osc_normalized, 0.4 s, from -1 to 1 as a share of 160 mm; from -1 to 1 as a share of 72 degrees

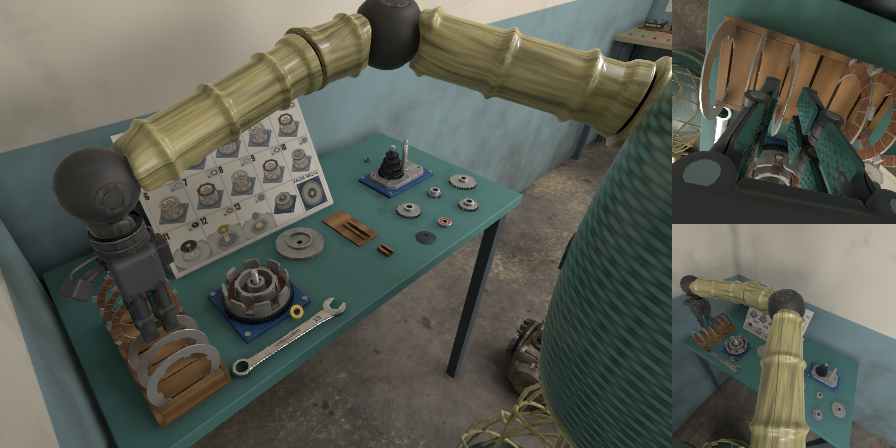R 640 385 121, 0 0 -100, 99 -16 0, 20. Base. Camera 179 522 597, 51 -62 -60, -78 -63 -1

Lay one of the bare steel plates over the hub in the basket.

[0.001, 0.001, -0.005, 0.000, 0.000, 0.000, 1.00, 0.000, 0.000, 0.000]
